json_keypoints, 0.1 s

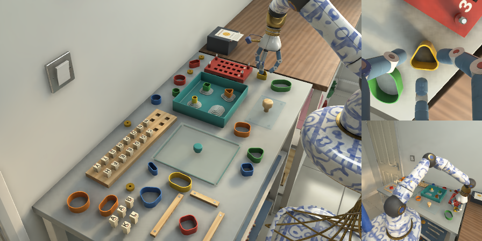R 470 -247 44, 0 19 -98, -2 -98 -19, 44, tips 0 -30 147, 26 15 147, -26 15 147. Base. Camera 129 1099 864, 37 -68 -64, -87 -49 2
{"arm": {"points": [470.1, -269.3, 161.6, 470.9, -215.5, 49.6, 469.5, -278.5, 37.7], "thumb": [0.0, -30.3, 146.8], "index": [26.0, 14.9, 146.6], "middle": [-26.0, 14.8, 147.0]}, "base": [0.0, 0.0, 0.000]}

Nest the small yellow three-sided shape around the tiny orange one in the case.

{"arm": {"points": [470.3, -267.1, 152.7, 471.1, -214.1, 40.6, 469.7, -275.6, 28.9], "thumb": [0.0, -29.7, 146.8], "index": [25.8, 14.8, 146.7], "middle": [-25.7, 14.8, 147.0]}}
